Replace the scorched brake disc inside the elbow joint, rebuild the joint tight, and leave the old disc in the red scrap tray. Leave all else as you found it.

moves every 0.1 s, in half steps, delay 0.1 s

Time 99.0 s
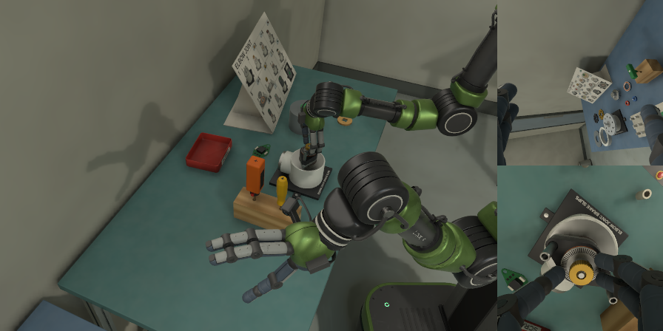C544 R547728503500600500530500405028t500477646i512522647m488522646e638683486 L495642335408532476531595508126t500575645i512426647m488426647e601667362

Rt500505500i500495500m500495500
Rt500505500i500495500m500495500
Rt500500499i500495500m500495500
Rt500507497i500495498m500495498
Rt500522490i500484493m500484493
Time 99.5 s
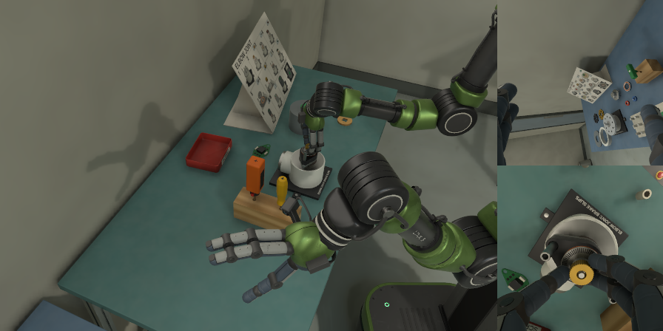C544 R547728503500600500530500405019t500481645i512517647m488517647e638683486 L495642335408532476531595508126t500575645i512426647m488426647e601667362

Rt500534480i500475487m500475487
Rt500537477i500472486m500472486
Rt500535478
Rt500534479m500472486
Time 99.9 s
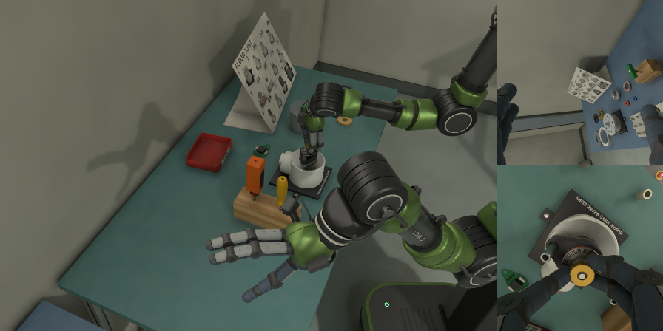C544 R547728503500600500530500405015t500484644i512515646m488516646e639683486 L495642335408532476531595508126t500575645i512426647m488426647e601667362

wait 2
R502496499500484500500
R502496499500466500500
R500496500500454500500
R502496499501452502500
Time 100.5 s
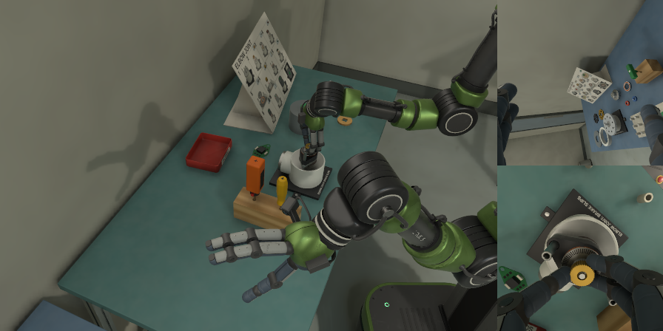C544 R547728503500600500540499409015t500484644i512515646m488516646e641683487 L495642335408532476531595508126t500575645i512426647m488426647e601667362

R502496499501452502500
R502496499501452502500
R502496499501450502500
R502496499501450502500
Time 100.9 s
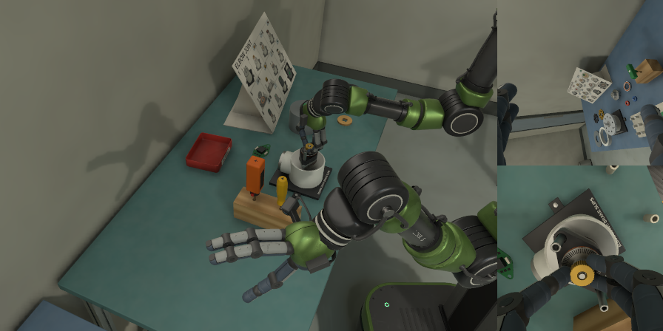C544 R547728503500600500565500424015t500484644i512515646m488516646e645683487 L495642335408532476531595508126t500575645i512426647m488426647e601667362

R502496499501452502500
R502496499500452500500
R502496499500452500500
R502496499501454502500
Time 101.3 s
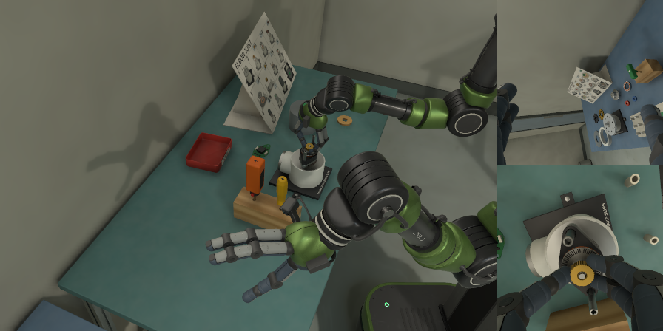C544 R547728503500600500584500446015t500484644i512515646m488516646e647684487 L495642335408532476531595508126t500575645i512426647m488426647e601667362

R502496499501468502500
hold
hold
hold
